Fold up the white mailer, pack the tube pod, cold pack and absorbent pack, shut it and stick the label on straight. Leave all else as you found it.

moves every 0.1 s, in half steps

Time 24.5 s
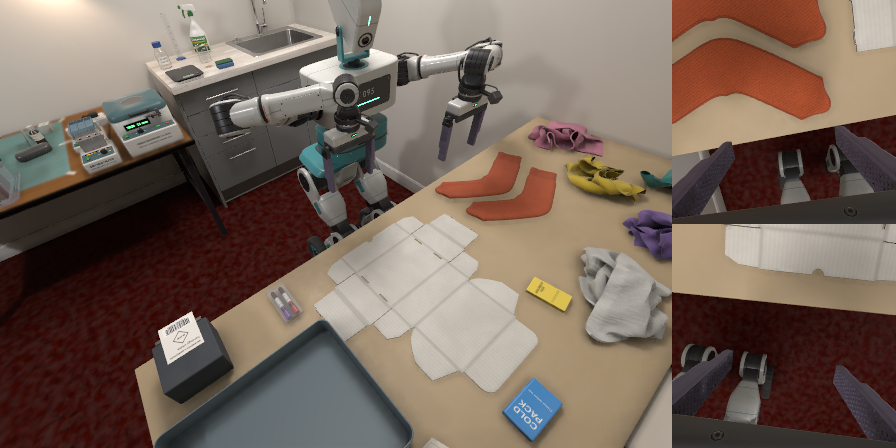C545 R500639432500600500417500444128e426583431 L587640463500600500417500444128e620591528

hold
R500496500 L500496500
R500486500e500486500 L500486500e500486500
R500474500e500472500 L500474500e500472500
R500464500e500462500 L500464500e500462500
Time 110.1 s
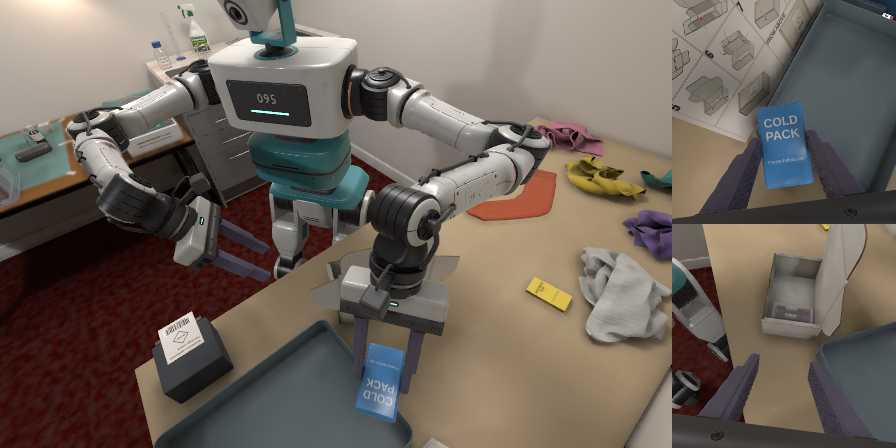C545 R453622345557581512520500402062e367570396 L507622287489593464405500530058e569576360

B499500503
B495500512
B489500526
B484499540
R504498501 L504498501 B479499552
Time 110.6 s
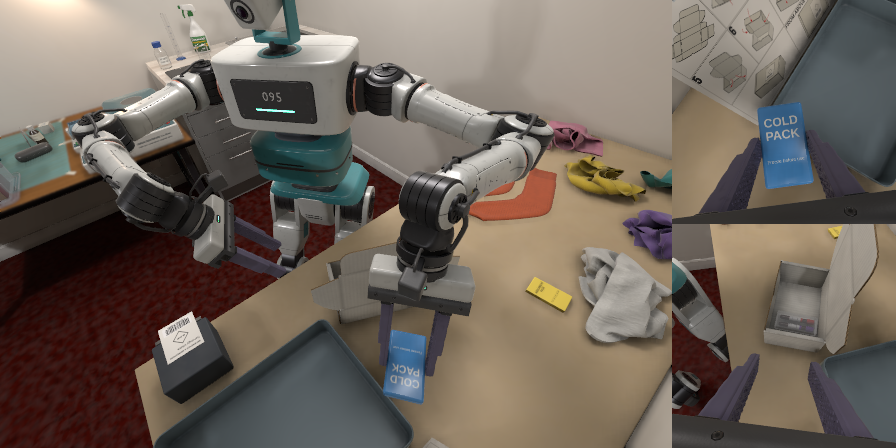C545 R463622348556581516527500404062e373570392 L520622294491593463403500523058e577576372

R504500501 L504500501 B476499561
B473498567
B472498570
B472498570
B473498567
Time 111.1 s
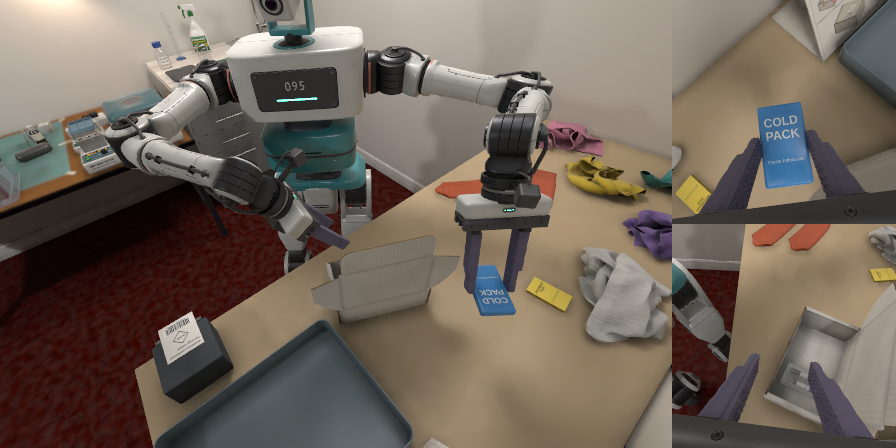C545 R494622365550581530551500414062e396570385 L563622328501593462400500497058e598576418

B476499561
B480499552
R499500498 B484499541
L497500497 B489500527
B495500513
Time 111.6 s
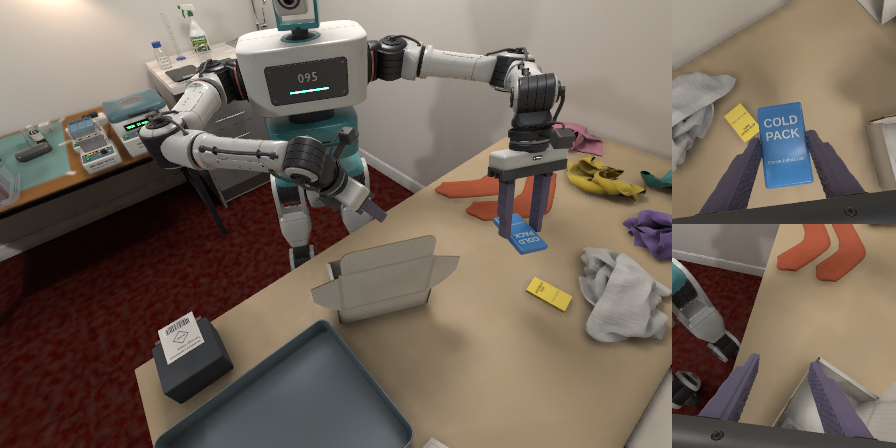C545 R512622382544581538566500425062e412570383 L587622358508592463402500479058e605576452

R497500497 L497500497
hold
hold
R501500502
hold
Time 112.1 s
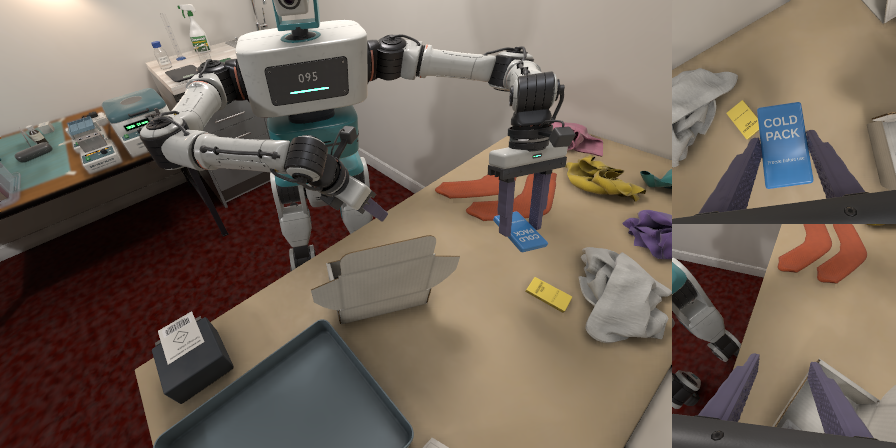C545 R512622382544581539566500425062e412570383 L587622358508593463402500479058e605576453

hold
R465496460500506500500 L443512514
R429492420500514500500 L387526531
R414486406500522500500 L370538533
R418482409500526500500e444486509 L373544528
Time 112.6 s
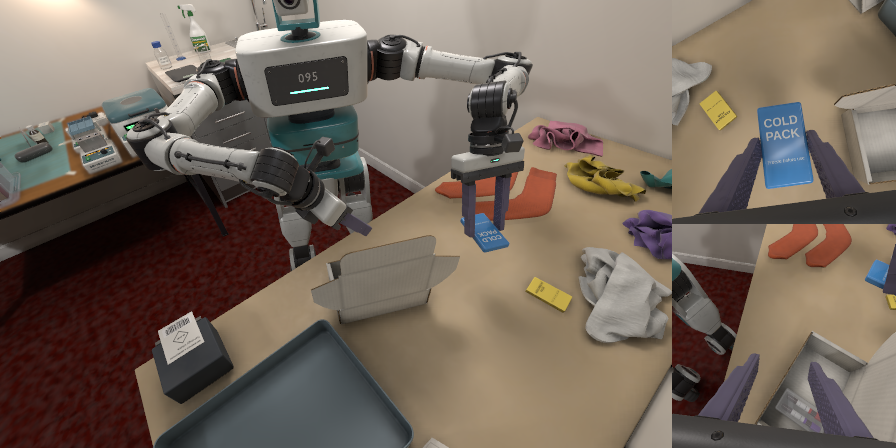C545 R500621368548581534558500419062e403571383 L567627363509592463402500478058e603579449

R422480408500530500500e448484510 L372546515e466520440
R421484406500532500500e454488511 L370538500
R422494402500532500500 L369526481
R426504401500530500500 L372526470
R436520401500526500500 L393550465
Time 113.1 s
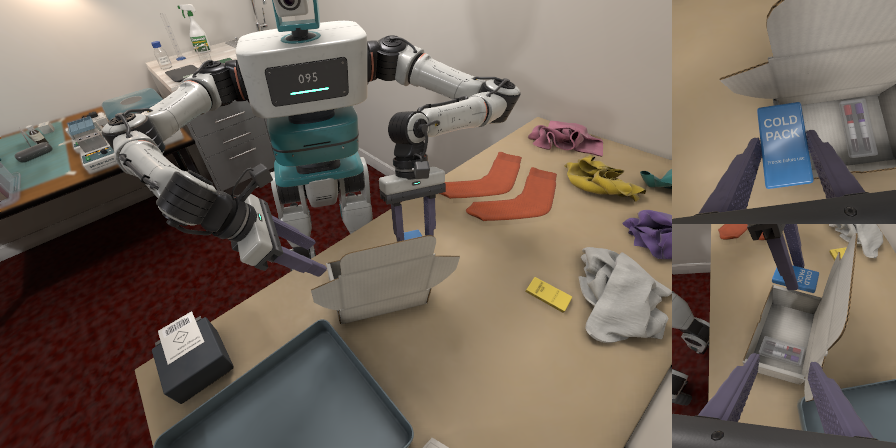C545 R479618341556581519532500405062e393569385 L531637360509593463402500478058e587585427

R447534408500522502500 L423582468e437534455
R471524443500514502500 L460600478
L491602487500502502500
R502502500 L503584497
L504560499
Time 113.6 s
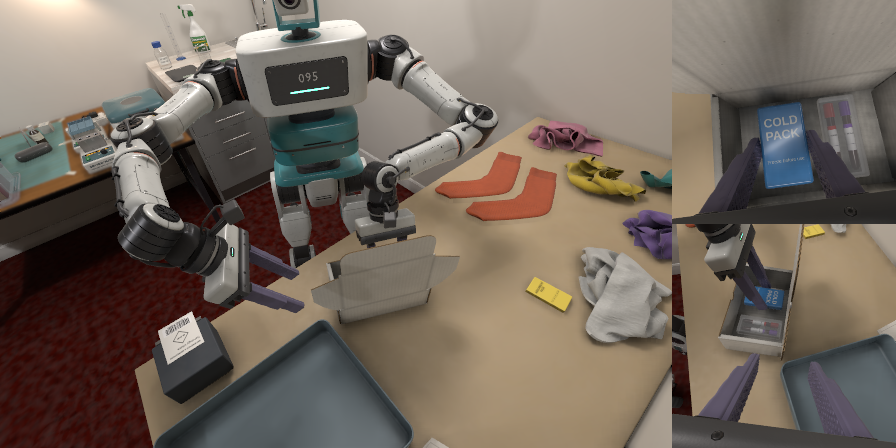C545 R471622328558581513522501402062e396571385 L521660355508593464402500479058e577596422

L502532500
R500500500
hold
L502500499
L502500499500500500512
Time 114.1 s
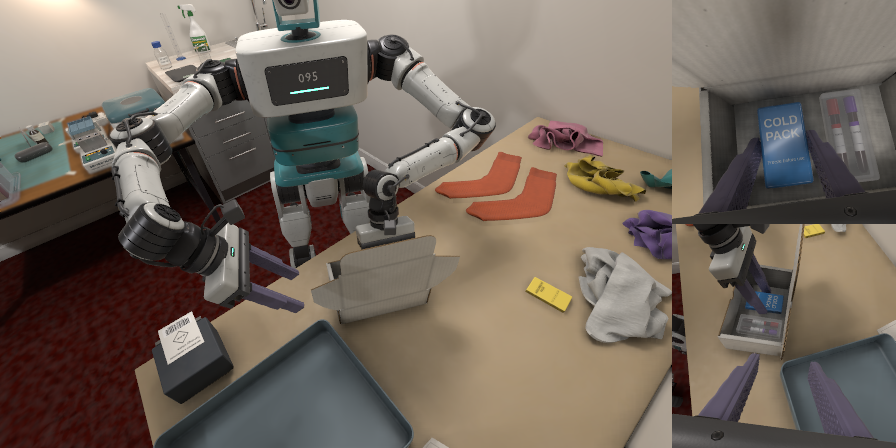C545 R471622328557581513522500402062e396571385 L521666355508593463402500479058e577598423

hold
hold
hold
hold
hold
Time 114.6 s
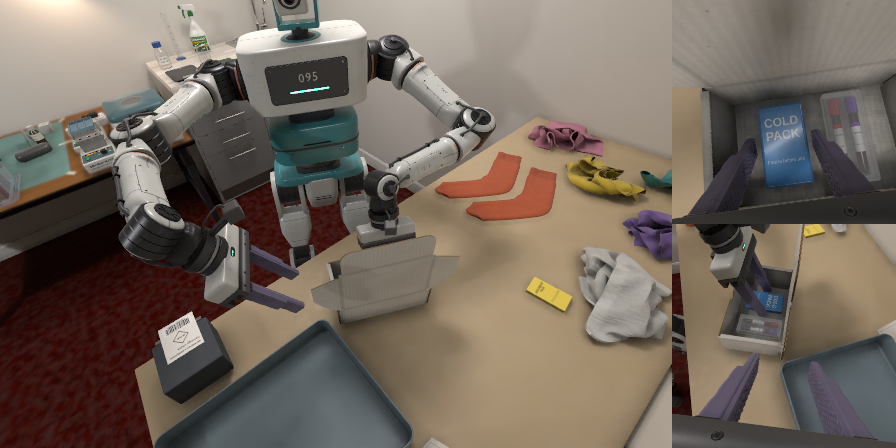C545 R471622328557581513522500402062e396571385 L521666355508593463402500479070e577598423

L500492500
L499456504
L502418507e514460493
L524410510500496500500e523452500
L553420509500490500500
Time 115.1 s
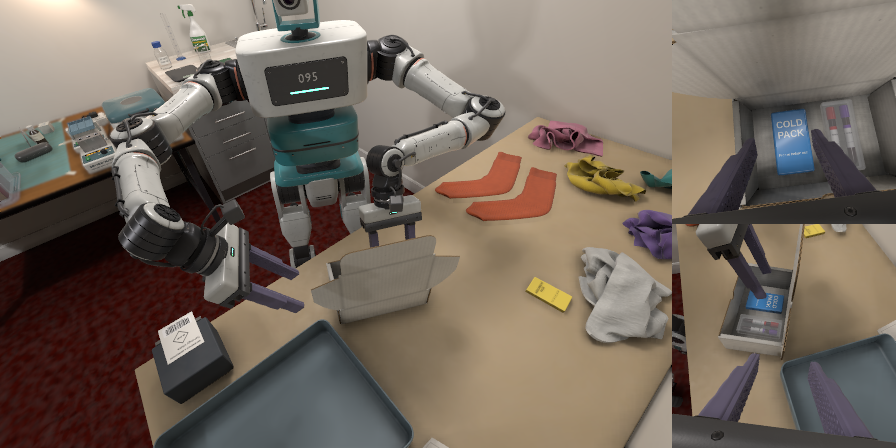C545 R471622328557581513522500402062e396571385 L525649357509592463403500477070e580591423

L589452508502486500500
L616484507502484500500
L627502503500480500500
L628510501500476498500e549488558
L628516493500474498500
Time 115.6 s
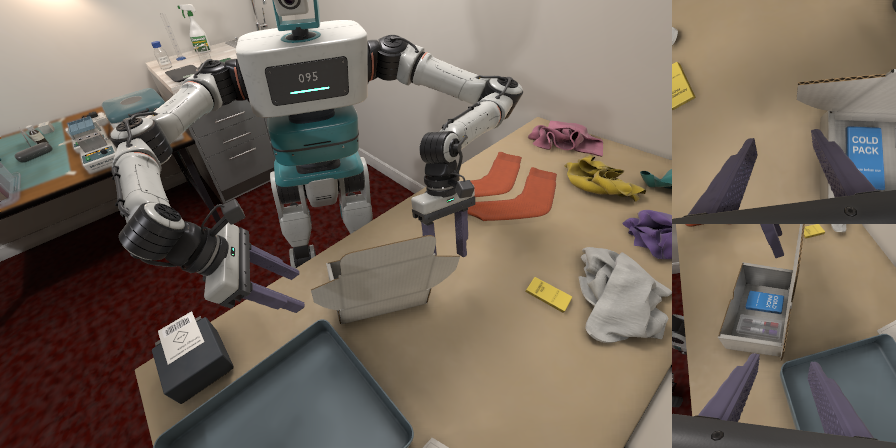C545 R471622328557581513522500402062e396571385 L558646358515593466409500459070e595586437

L627518487500472500500
L624520482500470500500
L623518478500472498500
L624518474500476498500
L623518471498480500500e502494500
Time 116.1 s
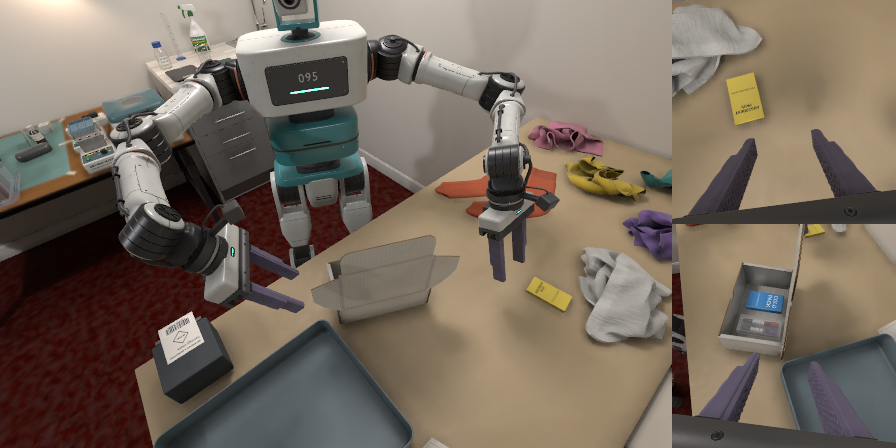C545 R471622328557581513522500402062e396571385 L589651353523593471421500439070e599587444

L619524470498482500500
L606528471499484498500
L563520481
L518506492498498500500
hold
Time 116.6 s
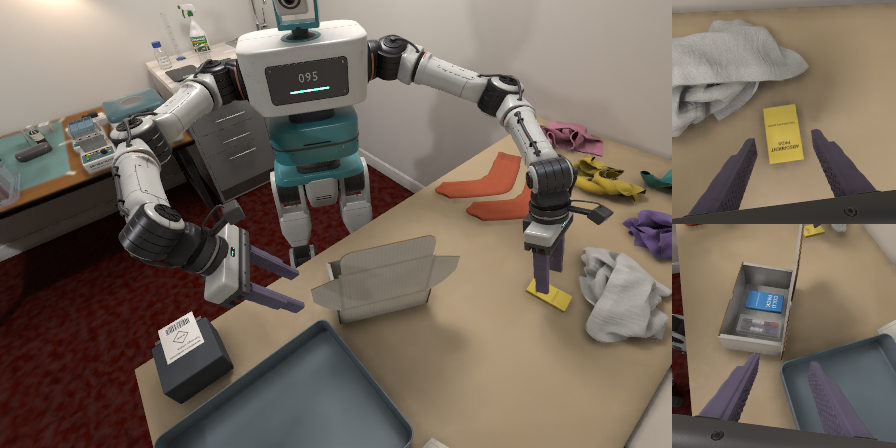C545 R471622328557581513522500402062e396571385 L611656348526593473428499430070e597587441

hold
L498502500500500498500
hold
L503512497500500500494
L510536494
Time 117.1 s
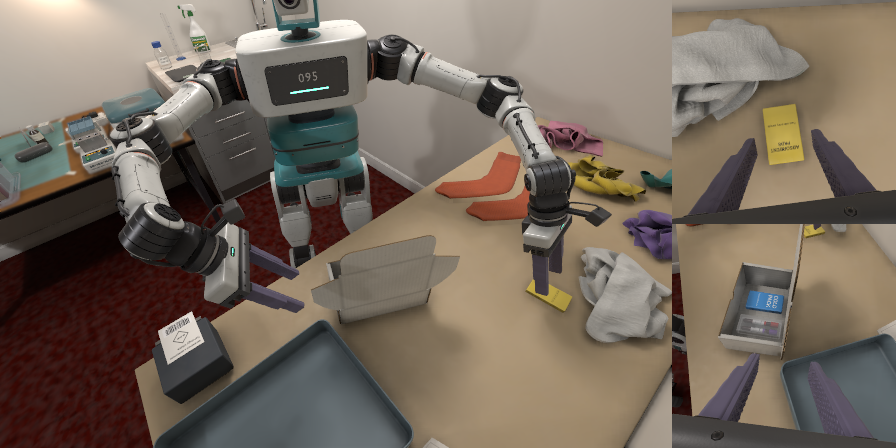C545 R471622328557581513522500402062e396571385 L611657348526593473429500430070e597587441

L513550491
L511544488
L508528492
hold
L502502500
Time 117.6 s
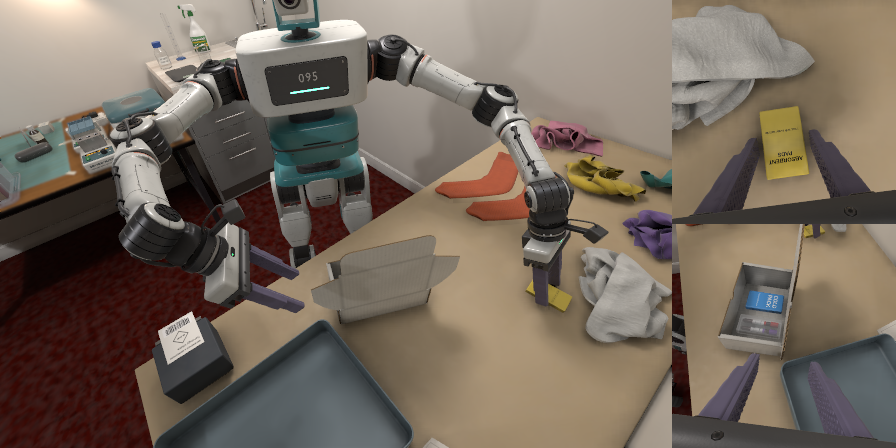C545 R471622328557581513522500402062e396571385 L614666346526593473429500430064e594591438

hold
hold
L500500500500500500497
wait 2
L500500500500500500497
hold
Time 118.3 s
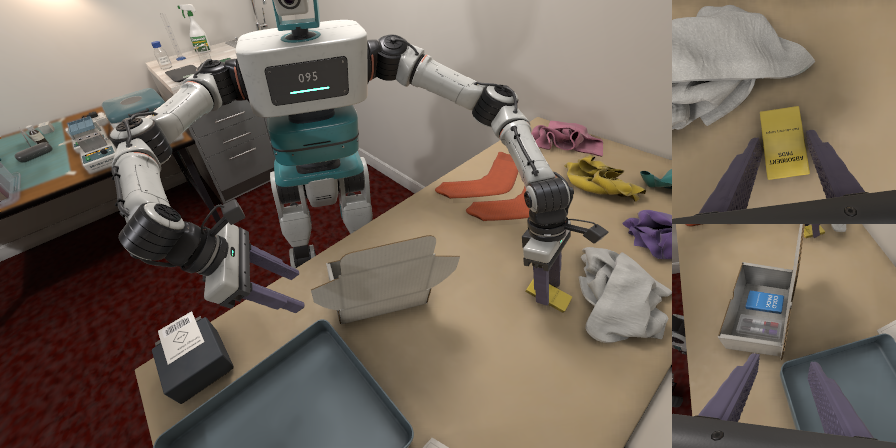C545 R471622328557581513522500402062e396571385 L614667346526593473429500430058e594591438

L500500500500500500497
hold
L500500500500500500497
hold
L500500500500500500497
hold
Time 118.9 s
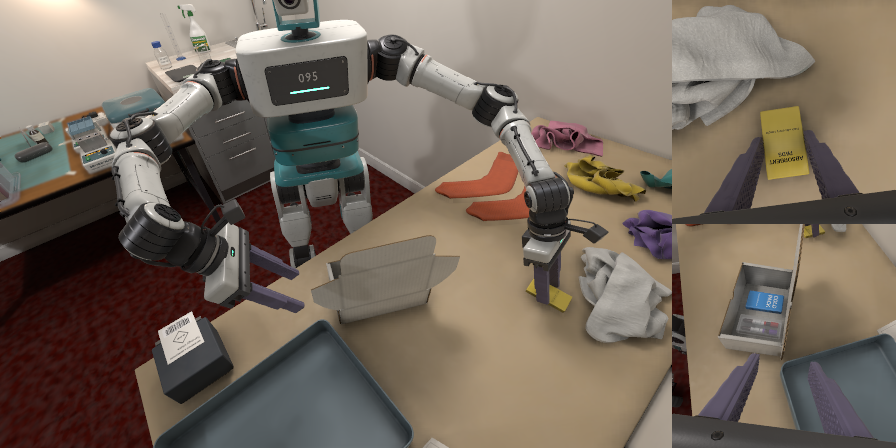C545 R471622328557581513522500402062e396571385 L614667346526593473429500430051e594591438

hold
L498486501
L494462500500502500500
L465450510500506500500
L413456525500512500500e522480526
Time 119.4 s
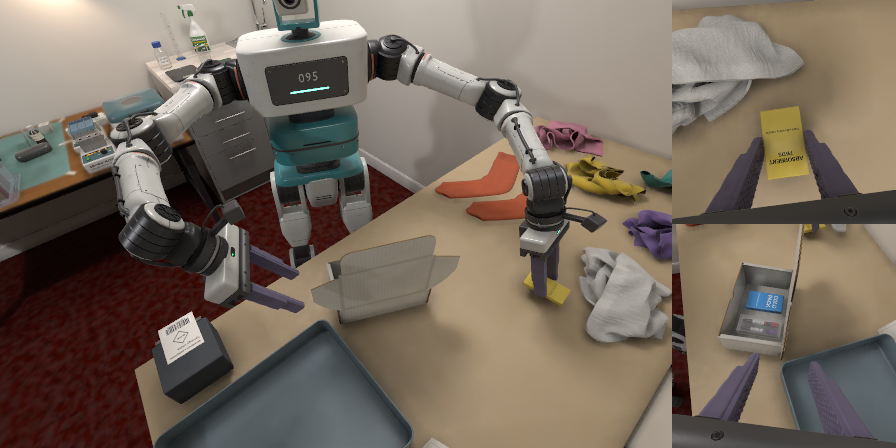C545 R471622328557581513522500402062e396571385 L610660347525593472427500432051e596589440

L381464540500518500500e522484528
L370470548502522500500e516490525
L371470552502524500500e512490518
L371466552502526500500
L369464543501530502500
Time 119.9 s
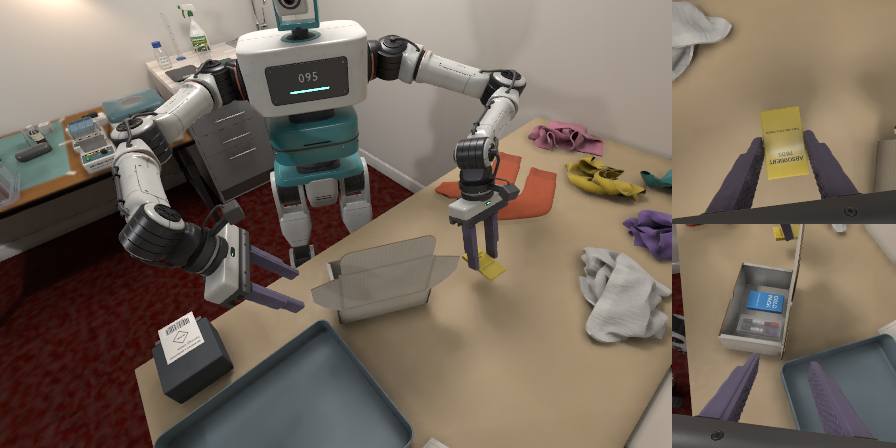C545 R471622328557581513522500402062e396571385 L572649360519592467413500451051e600586446

L365466530501530502500
L363474513502528500500
L359484495502526500500e450504428
L360494481502522500500e436508420
L363506471500518500500e422512418
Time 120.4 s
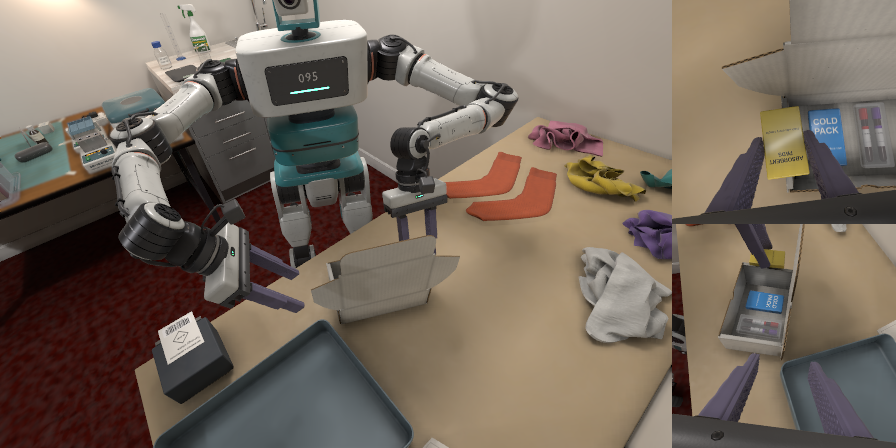C545 R471622328557581513522500402062e396571385 L538644360511593464404501472051e590587431

L389532472500514502500
L436568477500510502500
L472584487500506502500
L493572494
L500546500
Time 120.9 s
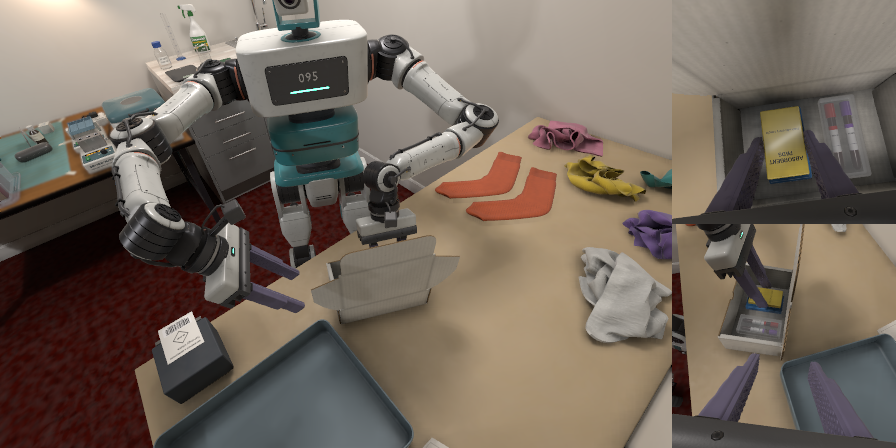C545 R471622328557581513522500402062e396571385 L521660355508593463402500479051e578596423

hold
L502504500
hold
hold
L500500500500500500513
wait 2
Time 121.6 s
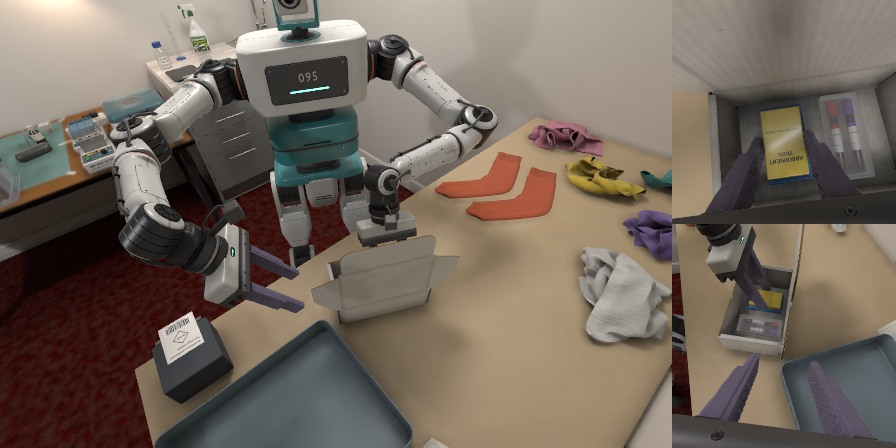C545 R471622328557581513522500402062e396571385 L521662355508593463402500479051e578597423

hold
hold
hold
L500474502
R500500502500502500500 L498428508e508464492
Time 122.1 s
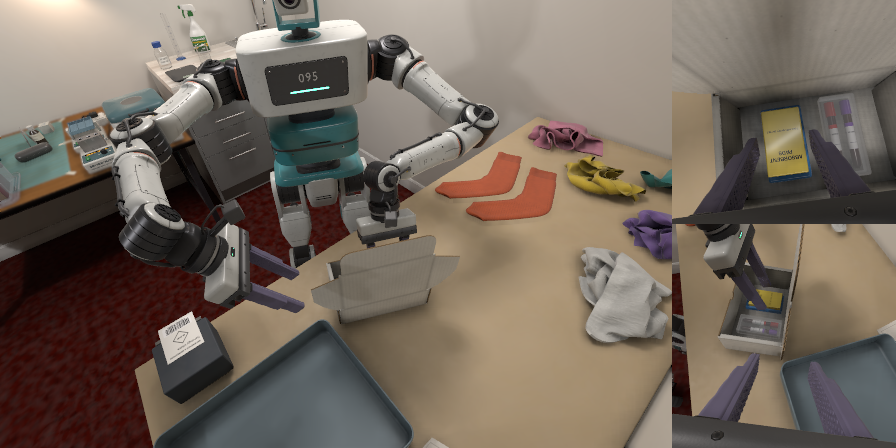C545 R471622328557581513522500402062e396571385 L521660355508593463402500480064e578596423

L513400505498514501500
L542400498495536503500
L567418496495554505500
L580438504492566506500
L578452509490570508500
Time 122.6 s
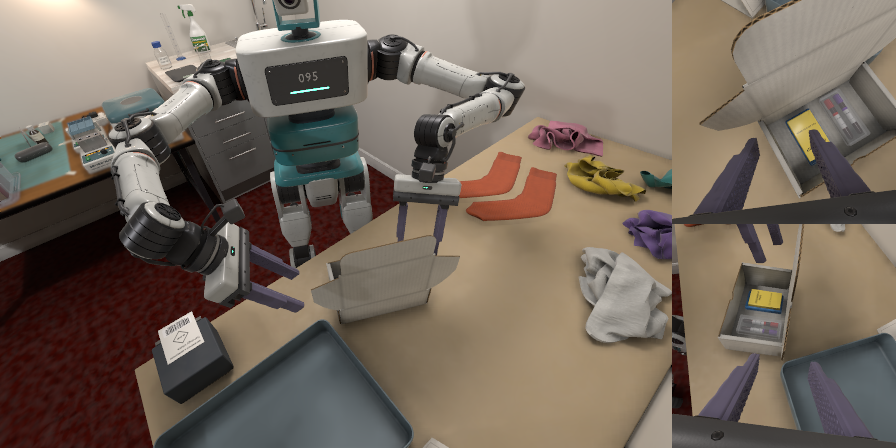C545 R471622328557581512521500402062e395571385 L534636356489591459402496517064e595584436

L571462512490570506500
L562468509490568506500
R500500500 L554470506490568506500
L551470492490570506500
L549470477490570506500
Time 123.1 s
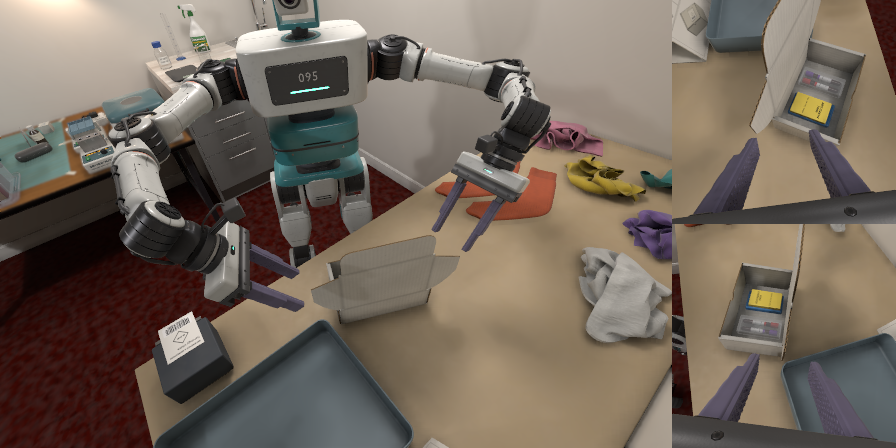C545 R471622328557581512521500402062e395571385 L551627358458585468434495575064e603582450

L540476465490564506500
L527486457491554504500
L518492455491544502500
L512494460494536500500
L508498477496520499500
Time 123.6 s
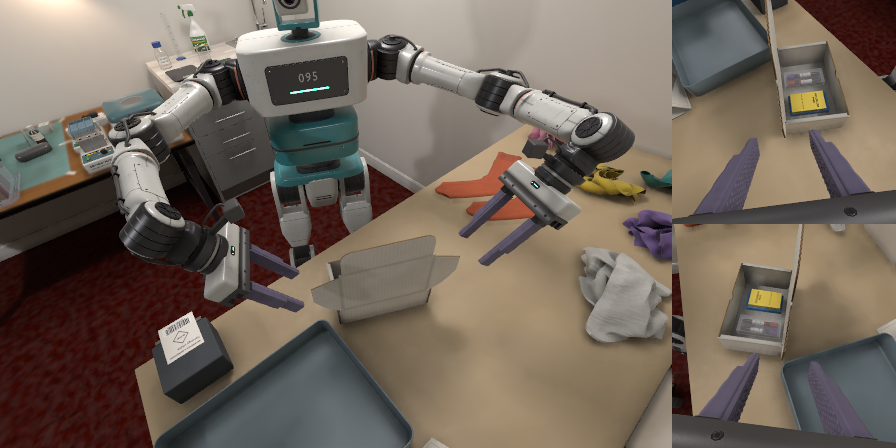C545 R471622328557581512521500402062e395571385 L559622347442580487477499597064e590580430

hold
hold
hold
R517528504500500500464 L482528498500500500462e500506498
R537552509 L464552495502502500500
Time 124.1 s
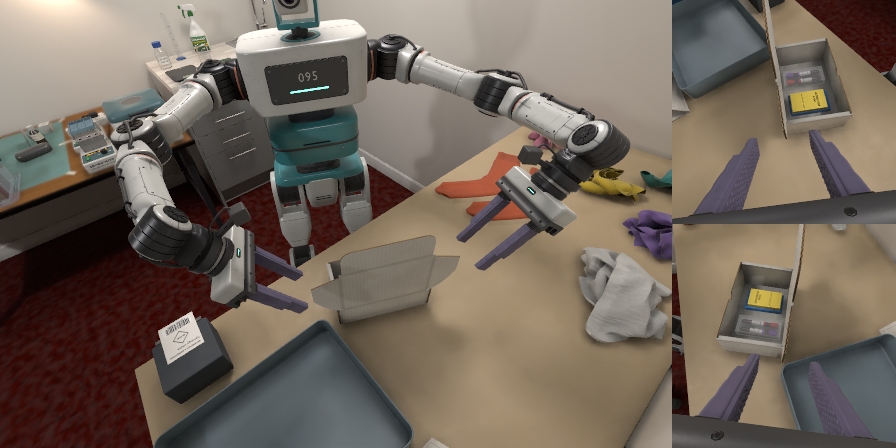C545 R474626329557581512521500402062e396572385 L557626346442581488480500598064e589580429

R539554508 L460556494
R532544506 L468546494
R517526504500502500500 L482524498
hold
L500500500
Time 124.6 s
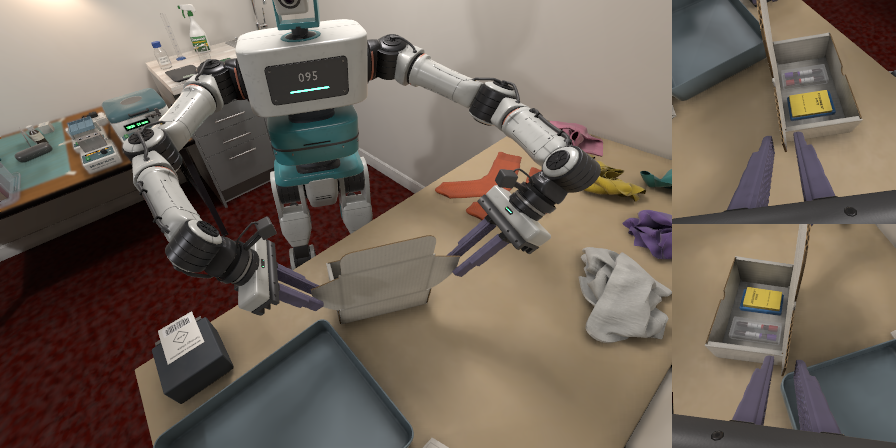C545 R480634330557581512520501402026e399577384 L551634345442581489480499598026e587585428

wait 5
L500498498
hold
hold
hold
R500500500500500500474 L500500500500500500474
hold
hold
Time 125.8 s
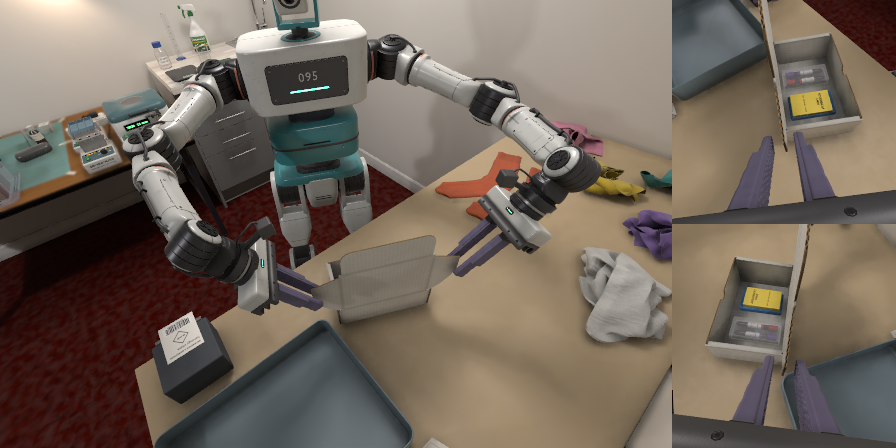C545 R480634330557581512520500402026e399577384 L551634345442581489480499598026e587585428

hold
hold
hold
R501500504500510500500 L499500504498488500500
R499500510500526500500 L497500514498468500500
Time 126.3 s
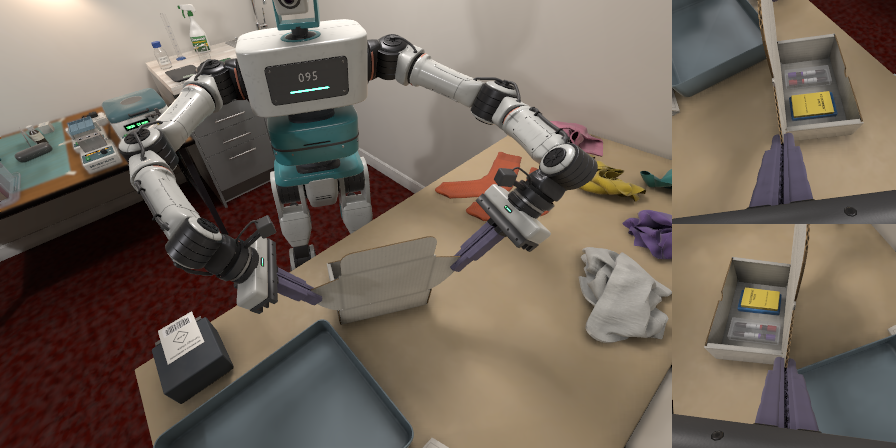C545 R480634330558581508514500401001e397577385 L551634346443581484473500596002e589585430

R499502520498546500500e422484522 L493500521500450500500
R502502525500562502500e421462525 L487502526500438498500
R503502528502564500500e445448521 L483502525500436500500e547494576
R506500526502558500500 L482502522502442500500e530482551
R509500523504554501500 L483500516504446501500e517484531
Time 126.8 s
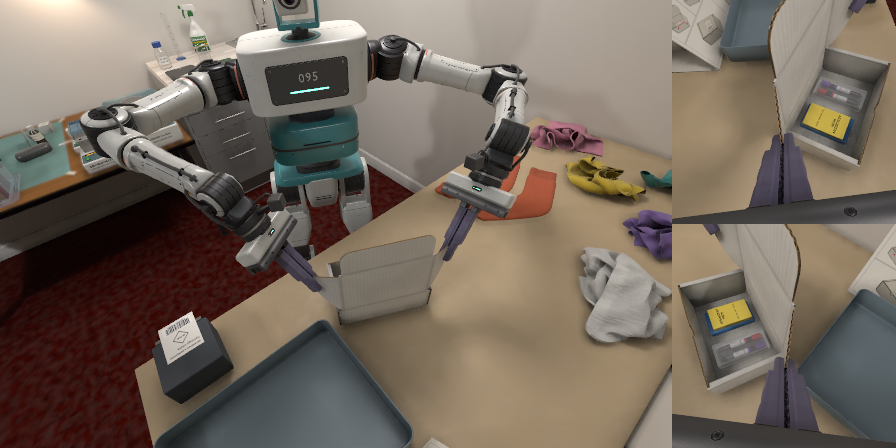C545 R480634337554580475460499408001e380567390 L547634352461580455425501567002e602585450

R511502521502552500500e511472499 L482502516502448500500e508496518
R513504522502552500500e517506492 L480502514500448500500e499514504
R515504520500552500500e524534486 L478504513500448500500e490532491
R520506519496558499500e542558480 L477506511498444500500e479542476
R521508522493566496500 L472508512494436500500
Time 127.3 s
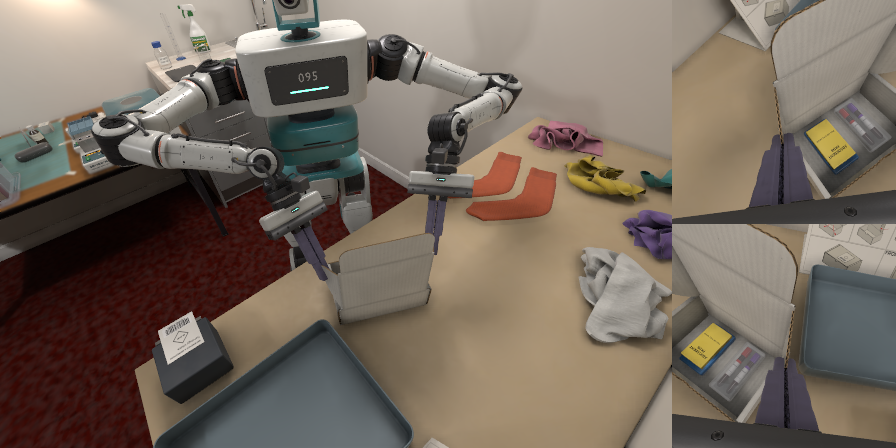C545 R484634343534578448418498443002e385570388 L541634355490578438402502518002e601590451

R522510520489562493500 L472512512487438501500
R520512518484554492500 L475514510481446501500
R514518518476540490500 L481518512475460502500
R508522518468524488500 L488524514467476500500
R501526519464512489500 L494528515462488496500
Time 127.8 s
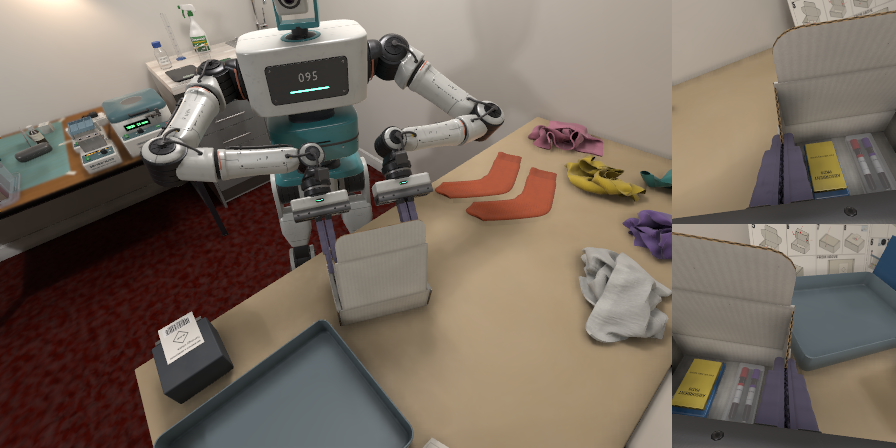C545 R488638349517558421402500479002e405582384 L535638359517558420402500478002e592604443

R498528518461506490500 L496530516460496494500e496542534
R498530514461502492500e527550509 L498530514461498492500e496538534
R499530512463500493500e530548512 L499530510463500493500e492538533
R498520508474500496500e520534509 L499520506475500494500
R499508504490500498500e509514504 L500508502
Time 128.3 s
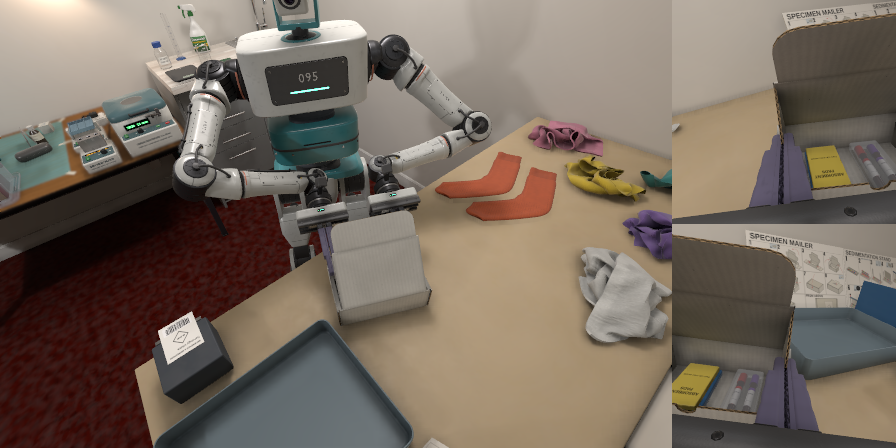C545 R488645352519529406402501480002e412595387 L534644362521528406403498478002e590615452

L500502500
hold
L500502500502500500526
hold
hold
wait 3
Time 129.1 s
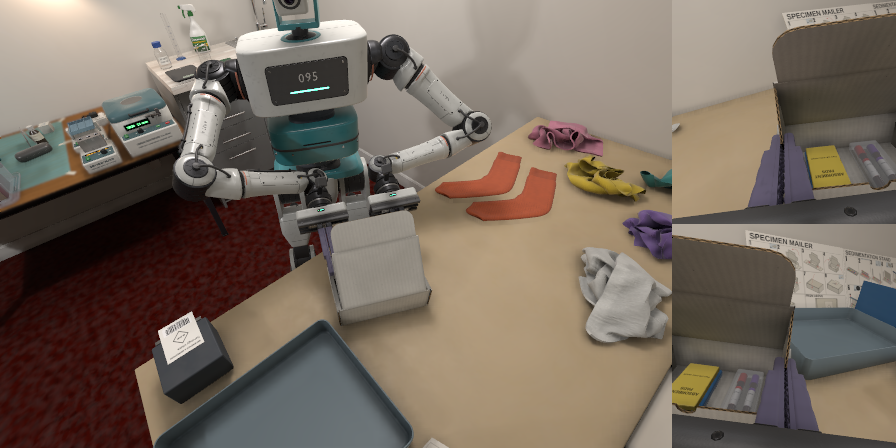C545 R488645352519529406402501480002e412595386 L534644362521529407403499478003e590615452

hold
hold
hold
L506488526506500493500
L513472561517500484500
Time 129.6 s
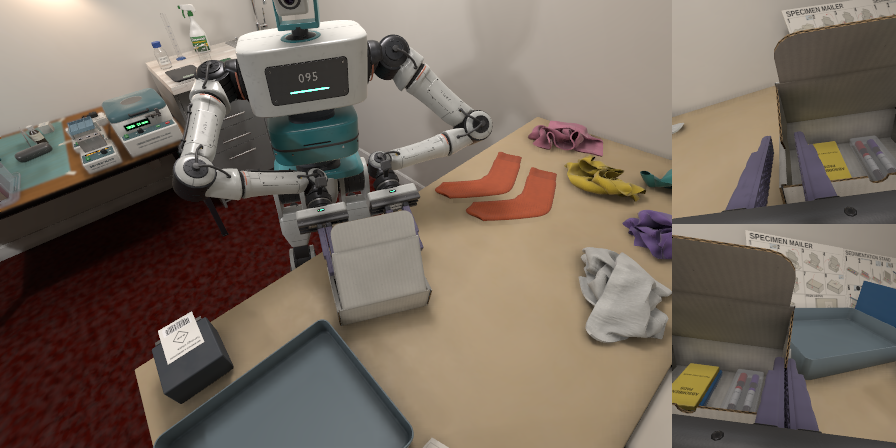C545 R488645352519529406402501480002e412595387 L535643367522532408403503478028e590614453

L536466554530500471500
L559468519543500459500e522446477
L559464494550508457500e522428462
L542452480553520460500e519422459
L527446474554528464500
